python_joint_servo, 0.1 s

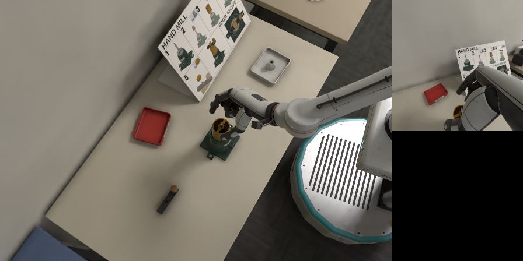R joints -34 9 112 -75 43 130, 665 270 1020, 45 39 -80, 66 -76 0, 48, tips 21 19 177, 22 114 178, 9 62 106, -14 57 94, -30 55 84. Torso joints 463. Camera 540 695 2119, 16 -32 -94, -93 -36 -3
arm.servo_j([-0.588, 0.159, 1.955, -1.309, 0.748, 2.277])
arm.gripper.move(0.048)
arm.move_thumb(0.021, 0.019, 0.177)
arm.move_index(0.022, 0.114, 0.178)
arm.move_middle(0.009, 0.062, 0.106)
arm.move_ring(-0.014, 0.057, 0.094)
arm.move_little(-0.030, 0.055, 0.084)
torso.move(0.463)

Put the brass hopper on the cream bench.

arm.servo_j([-0.567, 0.169, 2.031, -1.402, 0.696, 2.404])
arm.gripper.move(0.047)
